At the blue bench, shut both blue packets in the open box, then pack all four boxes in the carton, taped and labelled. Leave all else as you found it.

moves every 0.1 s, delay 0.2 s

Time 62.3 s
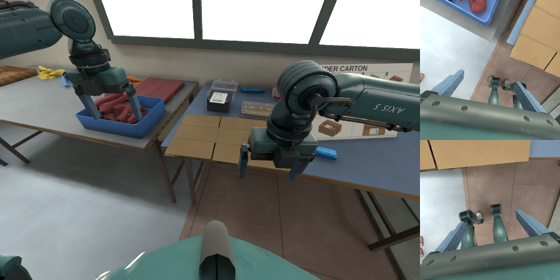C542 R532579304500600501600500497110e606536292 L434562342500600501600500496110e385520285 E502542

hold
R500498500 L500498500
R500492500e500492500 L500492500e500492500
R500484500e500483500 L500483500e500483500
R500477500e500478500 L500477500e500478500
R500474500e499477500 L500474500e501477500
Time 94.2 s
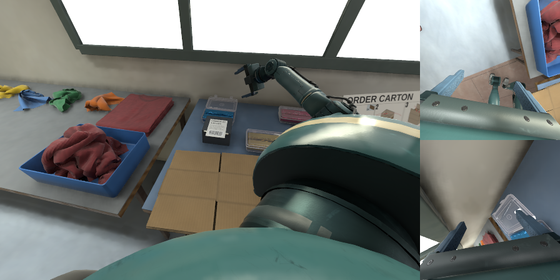C543 R537584441454559566533581451110e582562333 L373562263499600500574500568110e379519189 E457543

R498528507
R498526506
R498524505501501500500
R499522505
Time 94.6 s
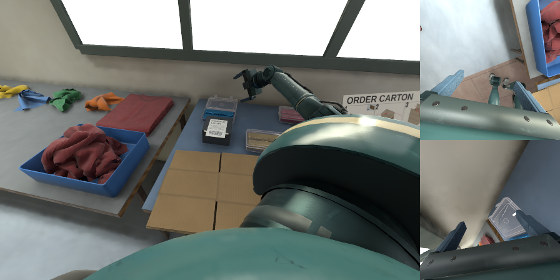C543 R536592443454559566534581451110e578566334 L373562263499600500574500568110e379519189 E457543

R499518504
R498514504
R497508506
R495503507
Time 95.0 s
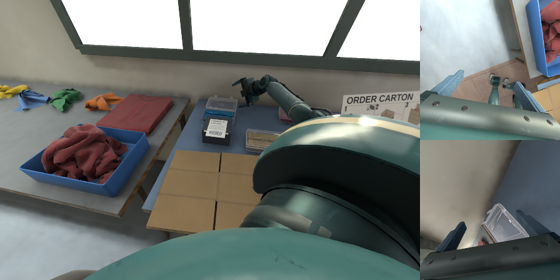C543 R535602445454559567533581452110e574570334 L373562263499600500574500568110e379519189 E457543

R495500508
R494500509
R494500509
R494498508
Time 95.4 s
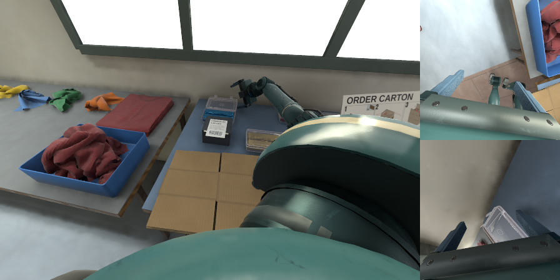C543 R533604448454559567533581452110e569571337 L373562263499600500574500568110e379519189 E457543

R496491504
R497484501
R497479498499500499500
R496477496499499498500
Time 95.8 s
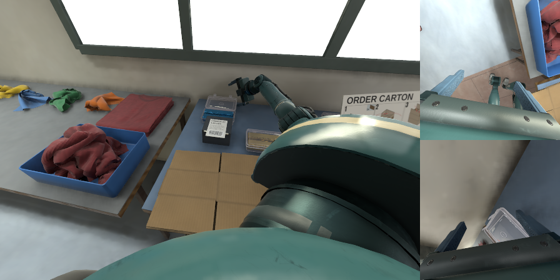C543 R531603451454559567533581452110e564570340 L373562263499600500574500568110e379519189 E457543

R493475492498497496500
R490476488497495493500
R486479485496493490500
R484484482494492487490
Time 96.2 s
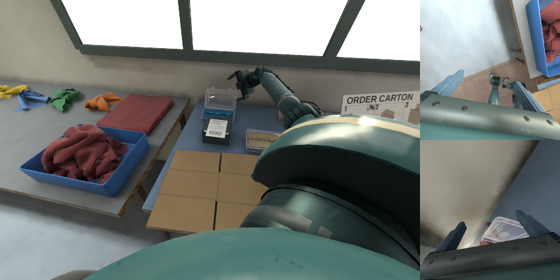C543 R529593450455562565537579451110e566566340 L373562263499600500574500568110e379519189 E457543

R482489478493490485500
R482494475493489484500
R483500473493488483500e495491505
R485504472492488482490
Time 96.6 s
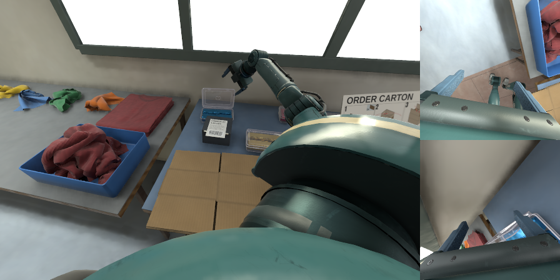C543 R522585442461574554557566451100e566562342 L373562263499600500574500568110e379519189 E457543

R489508471492489483500
R489511471493489483489
R491514472493489484500
R492517474493490485500
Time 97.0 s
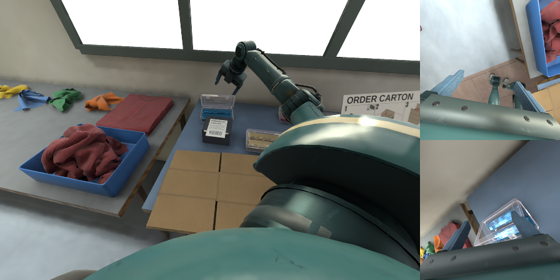C543 R516586429474588539580542457090e563559344 L373562263500600500574500568110e379519189 E457543

R493520476493491486500
R493522477494491487500
R493525479495491488500
R494526483495493489500
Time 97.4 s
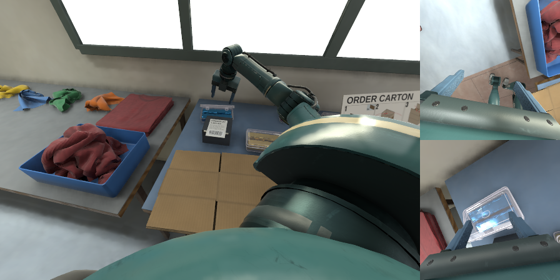C543 R512592419489595529592521467080e561560344 L373562263499600500574500568110e379519189 E457543

R495521489496496493497
R498515494498498497500
R500512497
R499511498
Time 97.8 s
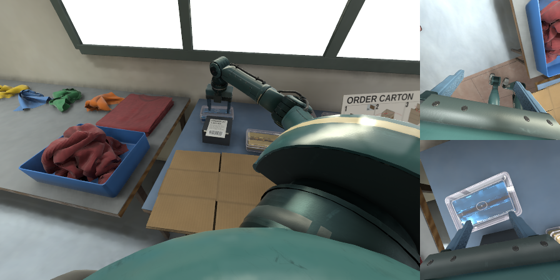C543 R509603410504598521597501477080e558563344 L373562263500600500574500568110e379519189 E457543

R499510498500500500500
R499510498
R500506499
R500506499
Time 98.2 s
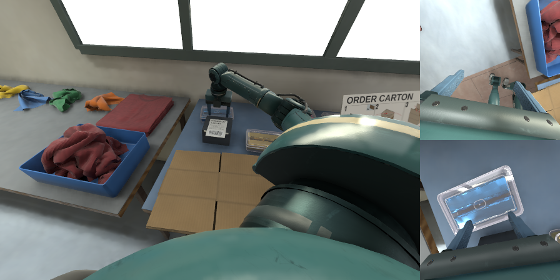C543 R509608409504598520598500478077e558565344 L373562264499600501574500568110e379519189 E457543

hold
hold
R500492499 L500500500500500500485
R500477499
R500466500
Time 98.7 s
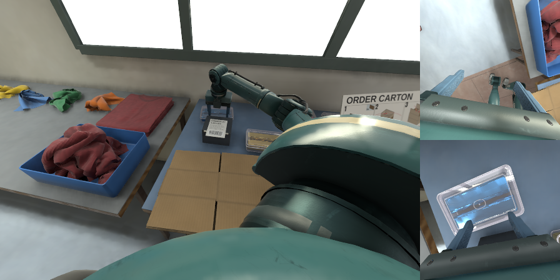C543 R509608409504598521598501478077e558565344 L373562264499600501574500568110e379519189 E457543

R497466497501498500460
R480474485502491500460e500492502 L500500501
R463481471504483501460
R457486462505479501467
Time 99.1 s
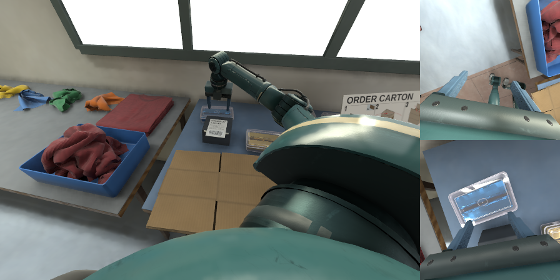C543 R508596408504598521598501479072e558561345 L373562263499600501574500568095e379519189 E457543

R457488459505478501500
R458489458504478501500
R459490456503478500500
R460492453503478500500
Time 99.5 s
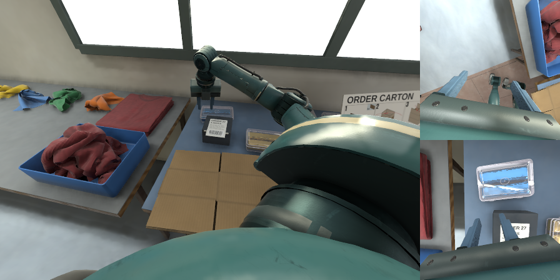C543 R491588393495596528600502508036e557561345 L373561263499600501574500568095e379519189 E457543

R463494453503478500500
R472495461502482500500e486501502
R481497472501488500500
R490499486500494500500
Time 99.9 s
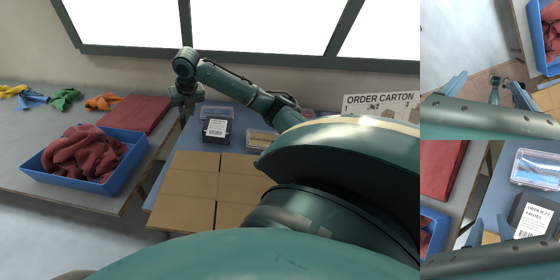C543 R476585376487594530593501537030e550564346 L373561263499600501574500568095e379519189 E457543

R497500496
hold
hold
B498501497
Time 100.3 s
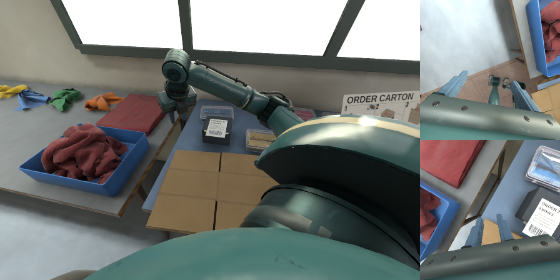C543 R469584365482594530586500551030e547564346 L373561263499600501574500568095e379519189 E457543

B494503489
B489505478
B484507467
B478510456
B473513446
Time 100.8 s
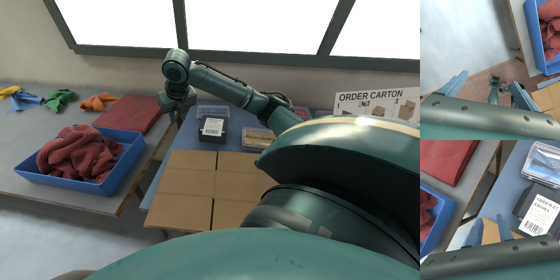C543 R469584365482594529586500551030e549564345 L373562263500600501574500568095e379519190 E457543

B470515439
B467516433
B465518428
B464519425
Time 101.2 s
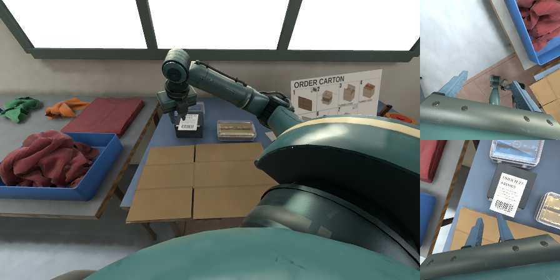C543 R469584365482594530586500551030e547564346 L373561263500600501574500568095e379519189 E457543

B463519423
B463518424
B464518426
B466518429
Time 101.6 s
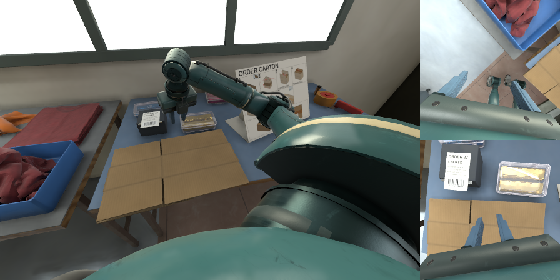C543 R469584365482594530586500551030e547564346 L373561263500600500574500568095e379519189 E457543

B469516435
B473513444
B476511452
B481509462
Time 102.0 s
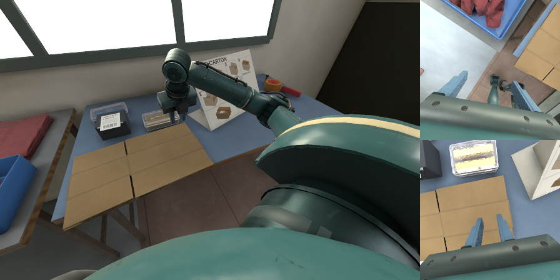C543 R469584365482594530586500551030e547564346 L373561264499600501574500568095e379519189 E457543

B486506472
B492503484
hold
hold
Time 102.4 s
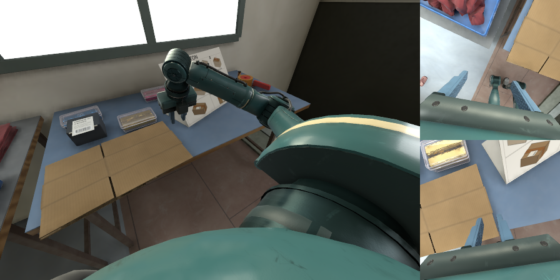C543 R469584365482594530586500551030e547564346 L373561264499600501574500568095e379519189 E457543

B500500500
R500498500 L500498500
R500492500e500493500 L500492500e500493500
R500486500e501485500 L500486500e500485500
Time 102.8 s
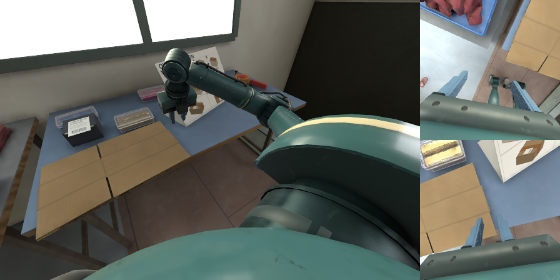C543 R469584365482594530586500551030e547564346 L373562263499600501574500568095e379519189 E457543

R500481500e501480500 L500481500e500480500
R500477500e499479500 L500476500e500479500
R500473500e498477501 L500473500e500477501
R500476500e499478500 L500476500e500478500
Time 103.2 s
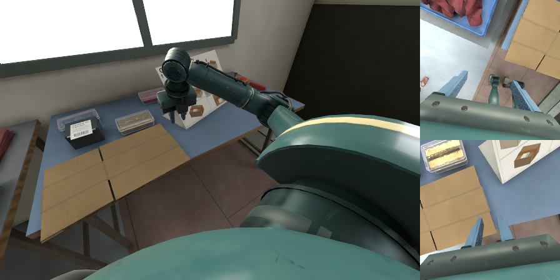C543 R469583365482594530586500551030e547564346 L373561263499600501574500568095e379519189 E457543

R500478500e500479500 L500478500e500478500
R500479500e501479500 L500479500e500478500
R500479500e501479500 L500480500e500479500
R500480500e501479500 L500481500e500480500
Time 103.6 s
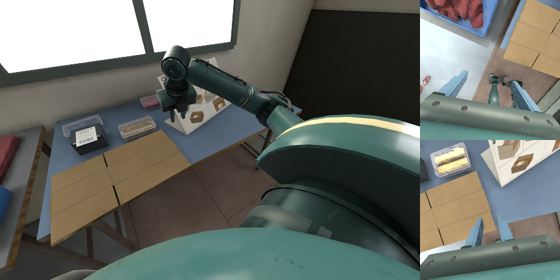C543 R469582365482594530586500551030e546563346 L373560263499600501574500568095e379519189 E457543

R500479500e500479500 L500480500e500479500
R500479500e500479500 L500479500e500479500
R500480499e501480500 L500479500e500479500
R500481500e501480500 L500480500e500480500
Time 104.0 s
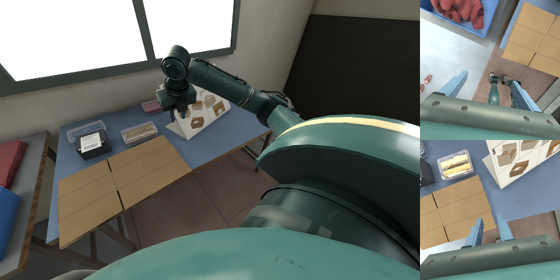C543 R469582365482594530586500551030e546563346 L373560263500600501574500568095e379519189 E457543

R500481500e501481500 L500481500e500481500
R500484500e501482499 L500484500e500482500
R500489500e502485499 L500489500e499485499
hold
